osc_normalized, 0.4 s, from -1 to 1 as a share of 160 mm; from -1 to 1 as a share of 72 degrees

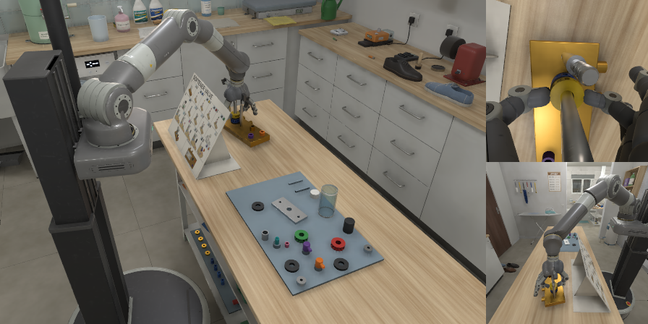R 511 577 67, -1 19 -98, 89 44 7, 40, tips 0 -33 157, 30 94 176, 0 31 160, -30 94 177. Base. Camera 268 -1061 936, 14 81 -57, 99 -17 0

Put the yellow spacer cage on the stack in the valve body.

[0.019, -0.049, 0.142, -0.003, 0.004, 0.006, 0.32, 0.000, -0.024, 0.018, 0.000, 0.153, -0.087, 0.000, 0.029, 0.019, 0.000, 0.163, -0.093, 0.000, 0.000, 0.000]
